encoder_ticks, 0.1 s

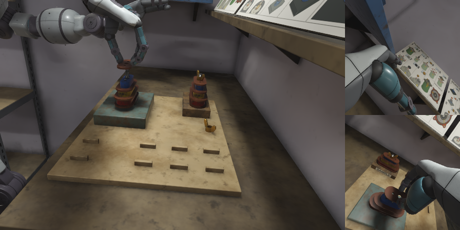R joints 103 11 -109 123 44 -91 121, 493 154 195, 3 3 -100, 100 -5 3, 22, tips 21 40 152, 30 79 153, 6 85 154. L joints -18 39 16 125 64 11 54, 534 389 320, 73 -68 8, -62 -71 -34, 119, tips 21 14 152, 30 -130 154, 6 -130 154. Torso joints 541. Camera 651 -528 350, -1 90 -43, 100 5 7
3221,2176,803,3445,2549,1010,3426,22,21,40,152,30,79,153,6,85,154,1843,2495,2231,3475,2772,2170,2662,119,21,14,152,30,-130,154,6,-130,154,541

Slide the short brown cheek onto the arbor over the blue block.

3213,2170,796,3439,2537,1013,3433,7,25,66,142,29,64,148,6,74,150,1844,2494,2232,3476,2772,2168,2661,119,21,13,152,30,-130,154,6,-130,154,541
